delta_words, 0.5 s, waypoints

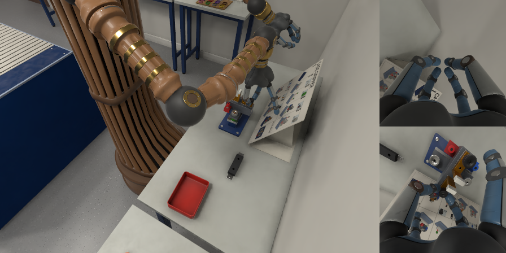R 276 685 709, 5 100 -5, 68 0 73, 24, tips 0 -21 178, 123 0 174, 1 22 178, -119 0 176. L 531 607 1054, 79 60 -8, 32 -29 90, 19, tips 0 19 179, 20 0 179, 0 -19 179, -19 0 179. Base. Camera 845, 0 78 63, 100 0 0

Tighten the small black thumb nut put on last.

R left 1 tipnear 1 ccw 56 tipright 4 open 3t500498500i518500489m499502501r481500489 L away 1t500501500i500501500m500500500r500500500 B500500500
